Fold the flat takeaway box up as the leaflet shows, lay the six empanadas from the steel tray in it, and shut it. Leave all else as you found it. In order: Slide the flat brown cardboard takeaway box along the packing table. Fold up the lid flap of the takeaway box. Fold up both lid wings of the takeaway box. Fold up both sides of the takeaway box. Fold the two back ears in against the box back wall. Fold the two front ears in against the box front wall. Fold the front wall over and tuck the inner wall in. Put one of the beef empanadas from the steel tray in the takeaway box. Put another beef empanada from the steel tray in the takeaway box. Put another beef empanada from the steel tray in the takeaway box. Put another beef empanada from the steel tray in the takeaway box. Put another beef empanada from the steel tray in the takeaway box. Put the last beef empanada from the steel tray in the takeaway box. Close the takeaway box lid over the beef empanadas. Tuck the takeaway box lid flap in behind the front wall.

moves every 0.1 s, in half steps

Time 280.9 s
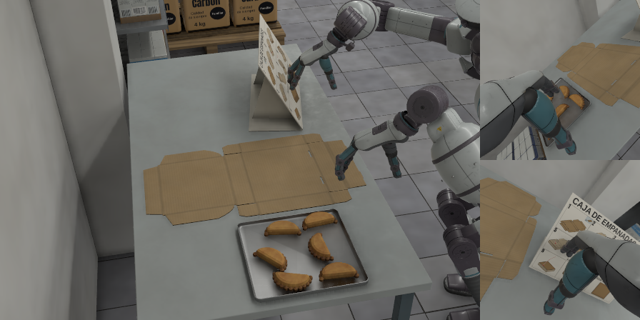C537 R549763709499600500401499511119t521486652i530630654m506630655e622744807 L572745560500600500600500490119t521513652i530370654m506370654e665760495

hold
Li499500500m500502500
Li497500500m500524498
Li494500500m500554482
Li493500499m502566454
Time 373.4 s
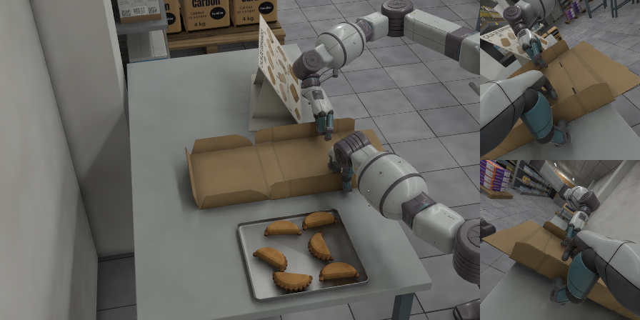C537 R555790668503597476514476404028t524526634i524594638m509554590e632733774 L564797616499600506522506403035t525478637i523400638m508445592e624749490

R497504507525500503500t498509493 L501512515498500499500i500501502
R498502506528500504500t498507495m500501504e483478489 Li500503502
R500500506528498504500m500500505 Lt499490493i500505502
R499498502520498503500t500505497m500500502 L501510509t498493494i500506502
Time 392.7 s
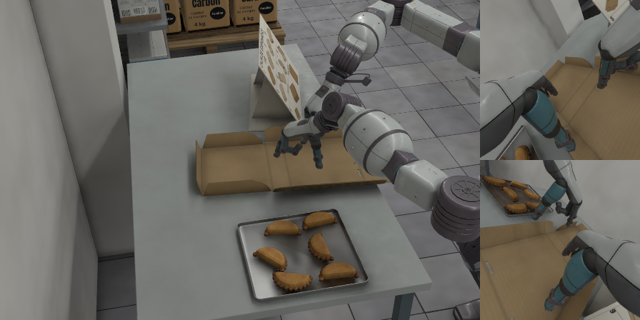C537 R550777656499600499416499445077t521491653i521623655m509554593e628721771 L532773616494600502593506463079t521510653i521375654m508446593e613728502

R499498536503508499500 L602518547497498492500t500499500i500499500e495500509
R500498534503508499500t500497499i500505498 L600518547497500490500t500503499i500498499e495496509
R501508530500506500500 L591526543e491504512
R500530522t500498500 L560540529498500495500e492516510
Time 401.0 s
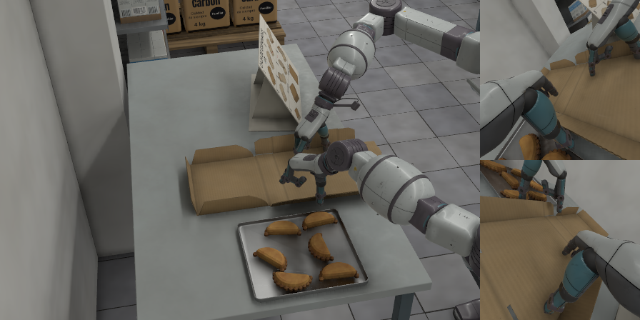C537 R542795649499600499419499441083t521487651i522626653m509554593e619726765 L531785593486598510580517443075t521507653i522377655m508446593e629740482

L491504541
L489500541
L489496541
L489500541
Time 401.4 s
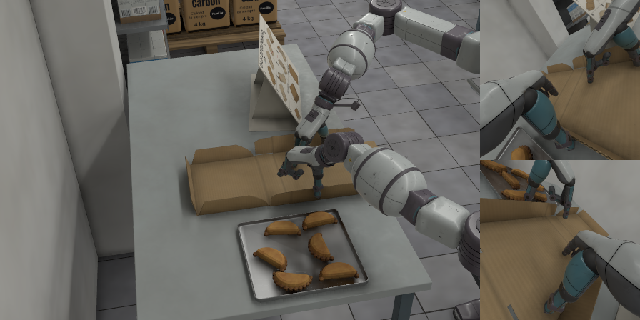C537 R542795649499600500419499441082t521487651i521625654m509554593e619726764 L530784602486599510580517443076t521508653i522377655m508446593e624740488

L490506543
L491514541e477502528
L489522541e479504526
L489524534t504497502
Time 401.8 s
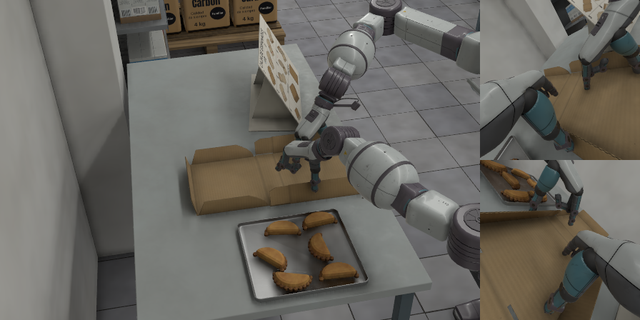C537 R542795649499600500419499441082t521487651i521625654m509554593e619726764 L528786610486599510580517443078t519510652i522377655m508446593e619741493

L491520522
Ri502486503 Lt505494502
L497510503t506493502
Lt507492502
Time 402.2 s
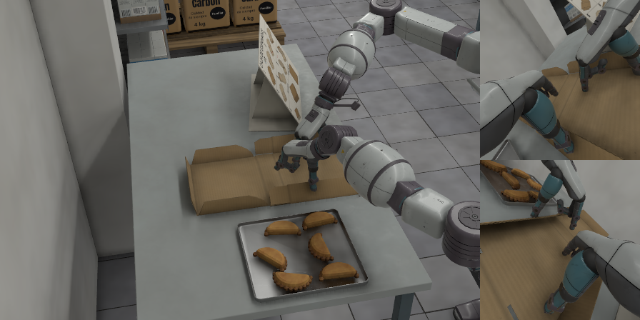C537 R542795649499600500419499441082t521487651i521625654m509554593e619726764 L528787612487599509580516443079t518511652i522377655m508446593e618741496

Lt508492502
Lt508491503
Lt509491503
Lt509490503
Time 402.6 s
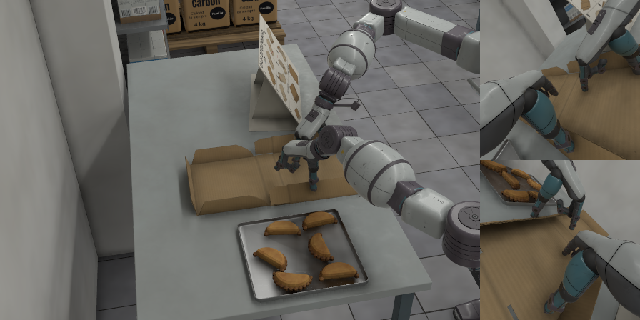C537 R542795649499600500419499441082t521487651i521625654m509554593e619726764 L528787612487599509580516442078t519510653i522377655m508446593e618741496

Lt509490502
Lt509490502
Ri503486503 L496508505t510489502
Rt500506501 L499498487
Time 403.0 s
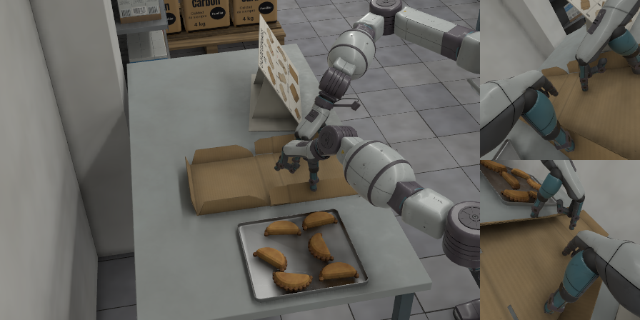C537 R542795649499600500419499441082t521487651i521625654m509554593e619726764 L528787612487599509580516442078t520510652i522377655m508446593e618741495

L500484461t510488503
L485480439
L466488427t503494501e525488469
L450502430501496498500t500498500
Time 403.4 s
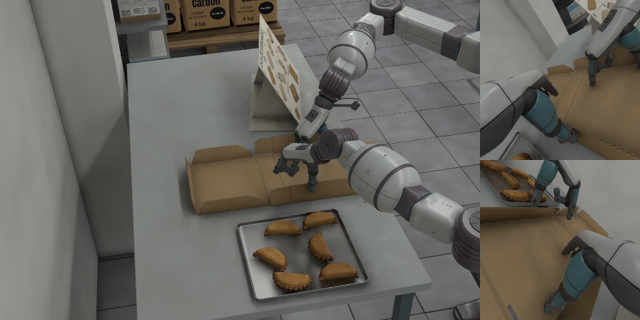C537 R542795649499600499419499441082t522487651i522625654m509554593e619726765 L525784601486599510580517443068t529500655i522377655m508446593e623740489

L438510442499490497500t497501500
Ri501486503 L430518458497484497500t494506499
L426522470498480495500t494507499e477498528
L426526476496478494500t495506499e472494534
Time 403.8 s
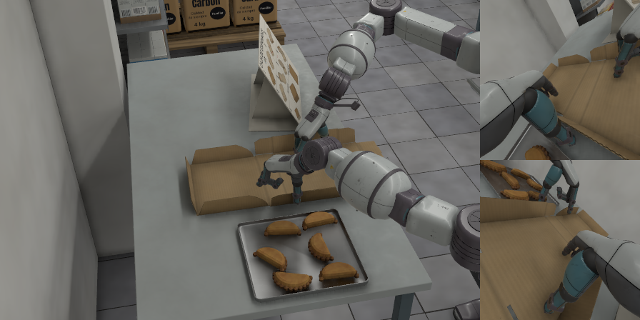C537 R542795649499600499419499441082t521487651i522625654m509554593e619726765 L512786592488599508586514451072t524504654i522377655m508446593e620740492

L428524477495478496500
L442520484497484497500
L459514489498490499500
L479508494497494501500
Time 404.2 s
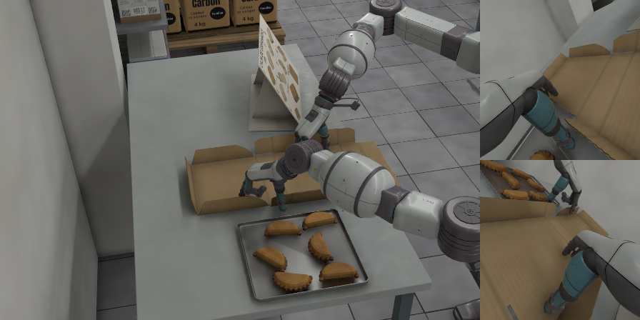C537 R542795649499600499419499441082t521487651i522625654m509554593e619726765 L501790588491599505591510460075t521507654i522377655m508446593e616740498

hold
L496504500
hold
hold
hold
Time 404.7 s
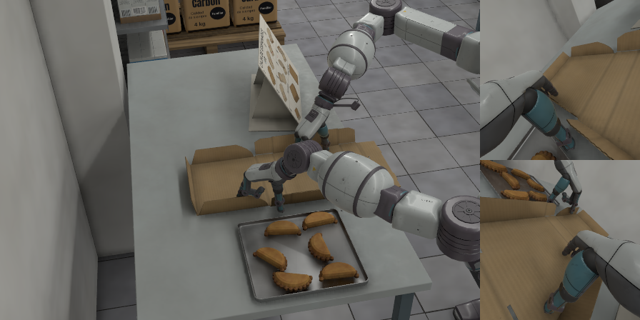C537 R542795649499600499419499441082t521487651i522625654m509554593e619726765 L500790587490599504592511462075t521507654i522377655m508446593e615740499

Rt499506501
hold
L496506500
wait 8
L490508520501498498500
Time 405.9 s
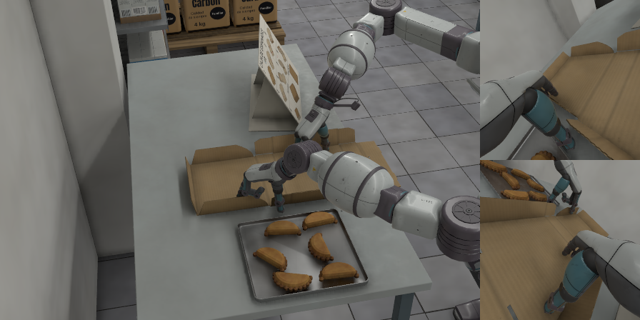C537 R542795649499600499419498441082t521487651i522625654m509554593e619726765 L500790587490599504592511462075t521507654i522377655m508446593e615740499

L485512539
Ri502486503 L483512551
Rt500506501 L482508549e475494538
L485504550
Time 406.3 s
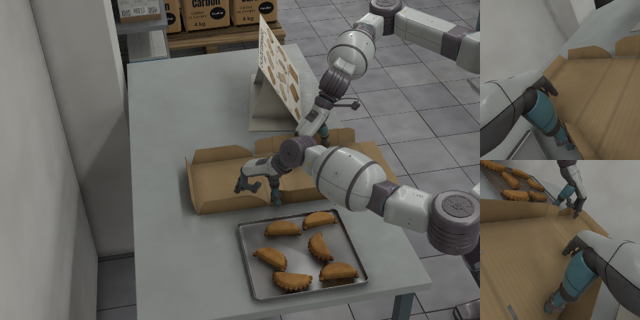C537 R542795649499600499419498441082t521487651i522625654m509554593e619726765 L498791596491599504592510462076t521507654i522377655m508446593e611740506

L493502551t501500499
L505504549
L515504546
L523502541
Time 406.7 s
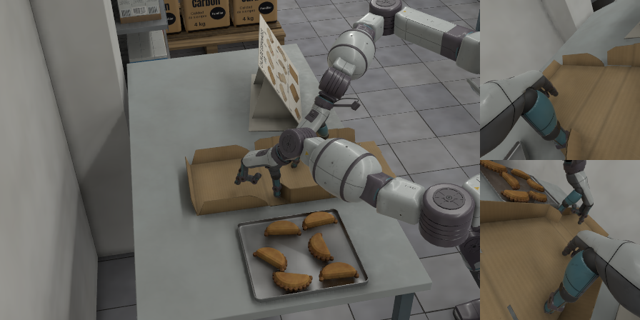C537 R542795649499600499419498441082t521487651i522625654m509554593e619726765 L499791606490599504592510462075t521507653i522377655m508446593e608740511

L532502534t502500500e497494503
L538502523e504492491
L542502514
L544502502t501501500
